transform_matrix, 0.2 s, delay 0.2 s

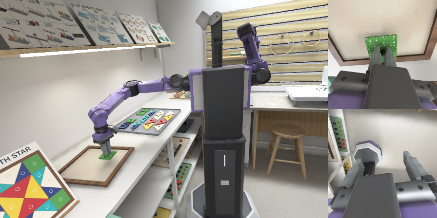R 474 -346 323, 0 0 -100, 0 -100 0, 94. L -277 624 77, 0 0 -100, 91 -41 0, 13. Base. Camera -1068 179 564, 94 14 -32, 11 -99 -11
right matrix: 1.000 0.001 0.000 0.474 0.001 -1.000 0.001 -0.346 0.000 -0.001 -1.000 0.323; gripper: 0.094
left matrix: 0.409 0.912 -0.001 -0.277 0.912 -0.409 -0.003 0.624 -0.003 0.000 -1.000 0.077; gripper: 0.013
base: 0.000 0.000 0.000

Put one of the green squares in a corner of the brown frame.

right matrix: 1.000 0.001 0.001 0.474 0.001 -1.000 0.000 -0.345 0.001 0.000 -1.000 0.323
left matrix: 0.392 0.920 -0.002 -0.382 0.920 -0.392 -0.003 0.616 -0.004 0.000 -1.000 0.067; gripper: 0.000
